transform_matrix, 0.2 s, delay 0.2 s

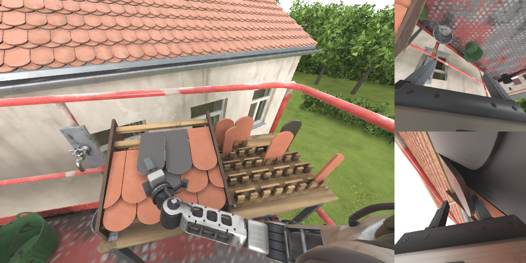R 489 31 173, 96 24 -12, -12 2 -99, 53. L 366 425 401, 29 25 -93, -36 92 14, 110. Base. Head -21 37. Camera 122 -30 592, 74 -28 -61, -35 -94 0
right matrix: 0.238 -0.123 0.963 0.489 -0.970 0.017 0.242 0.031 -0.046 -0.992 -0.115 0.173; gripper: 0.053
left matrix: -0.889 -0.355 0.288 0.366 -0.290 0.925 0.246 0.425 -0.354 0.135 -0.925 0.401; gripper: 0.110
base: 0.000 0.000 0.000
head: -0.359 0.651

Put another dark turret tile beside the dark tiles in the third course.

right matrix: 0.222 -0.382 0.897 0.455 -0.962 0.066 0.266 0.029 -0.161 -0.922 -0.352 0.156; gripper: 0.052
left matrix: -0.889 -0.355 0.289 0.365 -0.290 0.925 0.246 0.425 -0.354 0.135 -0.925 0.401
